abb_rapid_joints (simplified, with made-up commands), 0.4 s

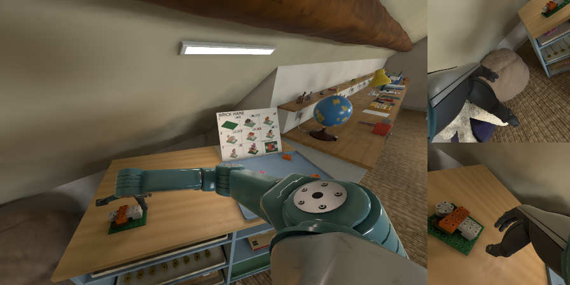R joints 64 33 -57 98 21 -101 86, 593 -242 82, 1 0 -100, 75 -67 0, 46, tips 15 16 124, 24 77 126, 7 77 125. L joints -2 64 34 123 75 -80 1, 431 419 193, 0 0 -100, -96 29 0, 96, tips 15 12 123, 21 -106 124, 4 -106 125. Torso joints 210. Base. Head -55 30. Camera 161 -74 567, 49 -71 -51, -82 -57 0
T_ROB_R: MoveAbsJ [63.9,33.3,-57.2,97.7,21.3,-101.4,85.8], v10, fine, tool0;
T_ROB_R: g_MoveTo 46.2;
T_ROB_R: Set_thumb [15.4,16.0,124.4];
T_ROB_R: Set_index [23.8,77.3,125.5];
T_ROB_R: Set_middle [6.5,77.0,125.1];
T_ROB_L: MoveAbsJ [-2.5,63.5,34.1,123.2,75.4,-80.5,1.5], v10, fine, tool0;
T_ROB_L: g_MoveTo 96.0;
T_ROB_L: Set_thumb [15.2,12.0,123.1];
T_ROB_L: Set_index [21.2,-105.7,124.2];
T_ROB_L: Set_middle [4.1,-106.2,125.3];
Set_torso [210.1];
Set_base [0.0,0.0,0.0];
Set_head [-55.5,30.4];

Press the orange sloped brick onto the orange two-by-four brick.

T_ROB_R: MoveAbsJ [54.2,50.9,-51.4,115.5,25.9,-106.9,96.1], v300, fine, tool0;
T_ROB_R: g_MoveTo 45.5;
T_ROB_R: Set_thumb [15.1,16.7,124.4];
T_ROB_R: Set_index [23.8,77.7,125.5];
T_ROB_R: Set_middle [6.5,77.6,125.1];
T_ROB_L: MoveAbsJ [-2.4,63.6,34.3,123.3,75.5,-80.7,1.6], v10, fine, tool0;
Set_torso [209.0];
Set_base [0.0,-0.1,0.0];
